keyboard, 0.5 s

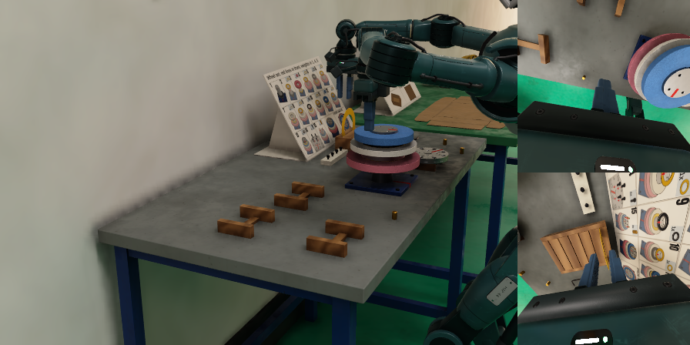R 268 441 2130, -1 100 0, -87 -1 48, 20. L 263 409 1591, 0 100 -1, 47 0 88, 0. Base. Camera 620, -1 31 95, 100 3 0

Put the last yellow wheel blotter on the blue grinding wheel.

B -1 -11 -0.7
